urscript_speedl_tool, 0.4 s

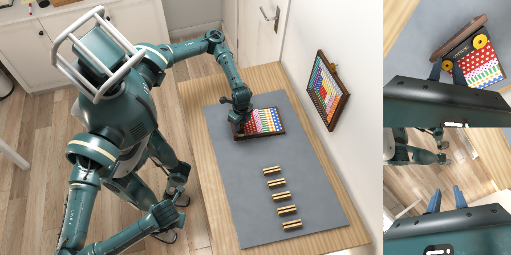R -194 1016 337, -16 96 25, 95 22 -22, 30. L 88 1156 790, -1 100 1, 72 0 69, 26. Base. Camera 1237, -9 82 57, 99 11 0

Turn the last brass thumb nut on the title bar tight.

speedl(in_tool([0.000, 0.000, 0.000, 0.00, 0.00, 0.00]), a=5) # right
rq_move(186) # right
speedl(in_tool([0.000, 0.000, 0.000, 0.00, 0.00, -0.04]), a=5) # left
rq_move(161) # left
set_base([0.000, 0.000, 0.000])
